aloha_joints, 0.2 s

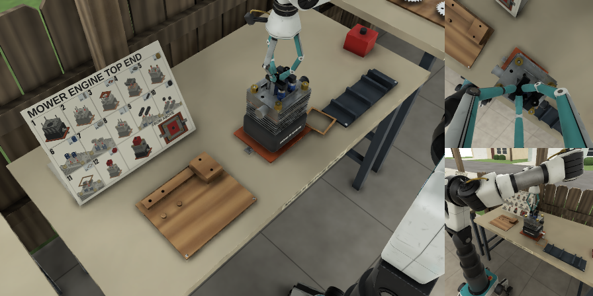R joints 122 56 -123 119 102 -76 146, 511 -271 251, 0 0 -100, 1 -100 0, 11, tips 0 -12 198, 11 6 199, -10 6 199. Torso joints 406. Base. Camera 66 477 1024, 40 -47 -79, -76 -65 0
[2.123, 0.971, -2.145, 2.081, 1.775, -1.334, 2.556, 0.06, 0.000, -0.012, 0.198, 0.011, 0.006, 0.199, -0.010, 0.006, 0.199, 0.406, 0.000, 0.000, 0.000]

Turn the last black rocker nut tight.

[2.150, 0.957, -2.182, 2.085, 1.779, -1.312, 2.942, 0.00, 0.000, -0.011, 0.198, 0.010, 0.005, 0.198, -0.009, 0.005, 0.198, 0.406, 0.000, 0.000, 0.000]
